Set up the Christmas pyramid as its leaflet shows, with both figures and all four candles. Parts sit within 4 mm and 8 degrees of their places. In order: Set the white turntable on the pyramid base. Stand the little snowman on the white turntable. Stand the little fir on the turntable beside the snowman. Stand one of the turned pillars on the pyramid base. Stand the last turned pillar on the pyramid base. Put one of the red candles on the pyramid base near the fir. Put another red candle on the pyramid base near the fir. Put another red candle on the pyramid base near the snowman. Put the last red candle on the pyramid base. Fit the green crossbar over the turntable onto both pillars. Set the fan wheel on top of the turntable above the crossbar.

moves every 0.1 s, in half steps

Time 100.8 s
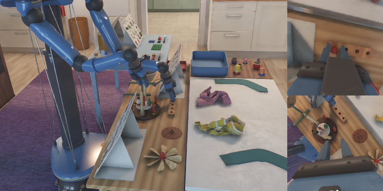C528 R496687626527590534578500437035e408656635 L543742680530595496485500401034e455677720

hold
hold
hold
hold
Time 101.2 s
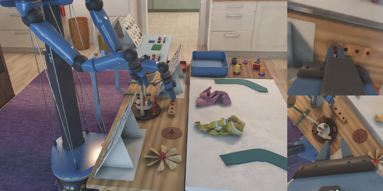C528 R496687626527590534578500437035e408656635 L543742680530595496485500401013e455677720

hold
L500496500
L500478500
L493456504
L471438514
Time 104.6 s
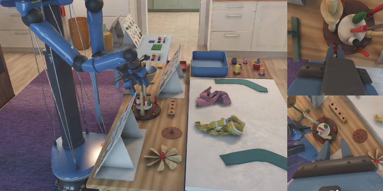C528 R496687626527590534578500437035e408656635 L479734676530595495484499401013e416686744

L500514500
L500514500
L500512500
L500512500
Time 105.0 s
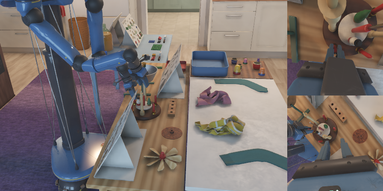C528 R496687626527590534578500437035e408656635 L479736676530595495484499401013e416686744

hold
L500504500
hold
hold
L500504500500500500535
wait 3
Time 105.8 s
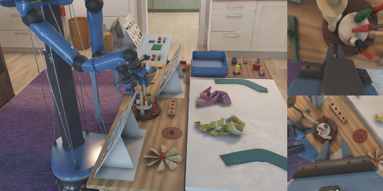C528 R496687626527590534578500437035e408656635 L479737676530595495484499401015e416686744

hold
hold
hold
hold
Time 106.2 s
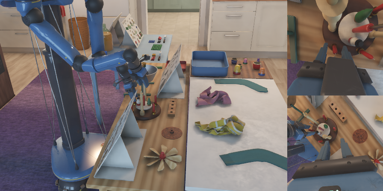C528 R496687626527590534578500437035e408656635 L479737676530595495484499401048e416686744

L500488500
L500462500
L501434502
L502412504501500502500
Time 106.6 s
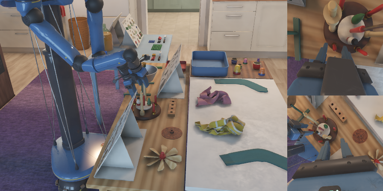C528 R496687626527590534578500437035e408656635 L479729676530595494484499401048e416687743

L511402513
L526406530501500502500
L540422549502500504500
L554442567
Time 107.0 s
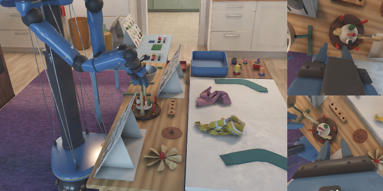C528 R496687626527590534578500437035e408656635 L484709682528596494484499401048e419687739

L565460577
L568476582503500501500
L568488587504500503500
L568494587
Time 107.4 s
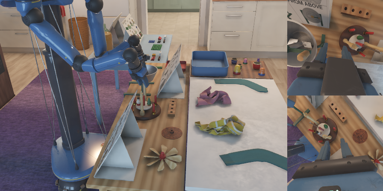C528 R496687626527590534578500437035e408656635 L498702699526596495484499401048e423687737

L567500590501500502500
L566502592501500502500
L563506594
L557508597504500503500
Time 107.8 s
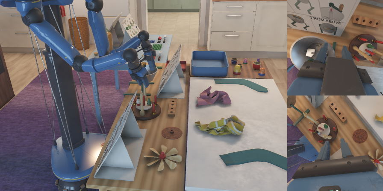C528 R496687626527590534578500437035e408656635 L512702719525597495483499401048e430686737

L550510600
L544514601
L536520603501498502500
L530524606
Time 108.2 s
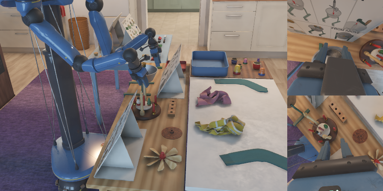C528 R496687626527590534578500437035e408656635 L522704741523597495483499401048e437685740

L522530607502500504500
L518534607
L511536606503500501500
L503540606503500501500
